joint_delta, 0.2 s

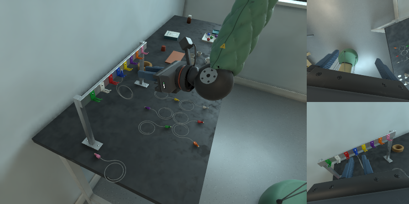R joints -44 134 10 104 41 -78 -44, 803 -696 1049, 38 -88 -30, -92 -38 -5, 25. L joints 105 19 -84 99 105 -98 82, 693 -108 1206, 0 0 -100, 0 -100 0, 110. Torso joints 655. Camera 1022 -308 1349, -40 -60 -69, -86 50 6

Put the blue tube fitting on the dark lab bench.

R479488507478451518474500 L500499500500500500500500
